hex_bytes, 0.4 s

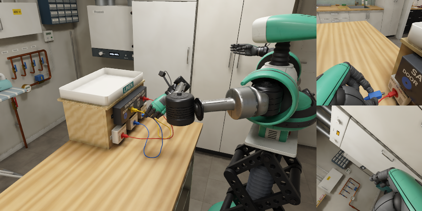R 505 258 1451, -100 2 -1, -1 2 100, 96, tips 15 -12 123, 21 106 124, 4 106 125, -13 107 122, -28 104 102. L -49 487 932, -57 78 26, 42 0 91, 1, tips 17 -36 124, 16 -59 125, 7 -45 62, -10 -43 56, -22 -42 51. Base. Camera 1540, 1 43 91, 100 -1 0

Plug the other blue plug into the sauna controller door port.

800800800800800800000800800800800800800800800800800800800800800800800800800800800800FFF800800800800800800800800800800800800800800800800800800
